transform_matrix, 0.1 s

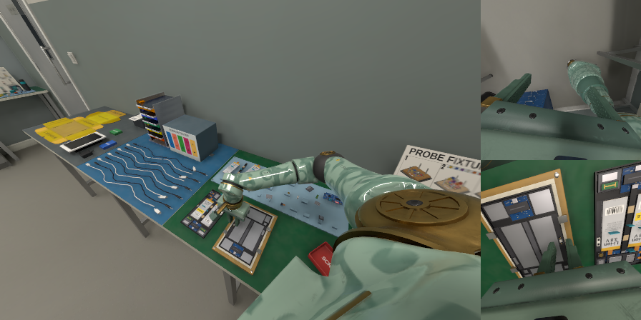R 385 -249 941, 0 0 -100, 92 38 0, 20. L 299 398 1161, 0 0 -100, 0 -100 0, 110. Base. Camera 95 -53 1528, 62 -48 -62, -62 -79 0
right matrix: -0.381 0.925 0.002 0.385 0.925 0.381 0.001 -0.249 0.000 0.003 -1.000 0.941; gripper: 0.020
left matrix: 1.000 0.001 -0.003 0.299 0.001 -1.000 -0.003 0.398 -0.003 0.003 -1.000 1.161; gripper: 0.110
base: 0.000 0.000 0.000

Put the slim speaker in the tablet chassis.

right matrix: -0.364 0.931 -0.004 0.383 0.931 0.364 0.000 -0.252 0.001 -0.004 -1.000 0.945
